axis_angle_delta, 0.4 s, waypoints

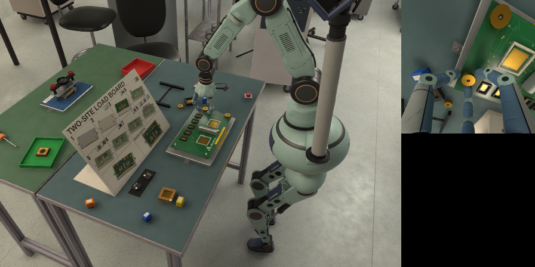R 381 -27 49, 0 0 -100, 30 95 0, 34, tips 0 -25 146, 22 12 147, -21 12 147. Base. Camera 160 1122 987, 15 -71 -68, -98 -21 1

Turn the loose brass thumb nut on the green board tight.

position: 0.0 0.0 0.1; rotation: 0.00 0.00 1.00 53.8; gripper: 3.2; thumb: 0.0 0.2 0.0; index: -0.3 -0.1 0.0; middle: 0.2 -0.1 0.0
base: 0.0 0.0 0.0
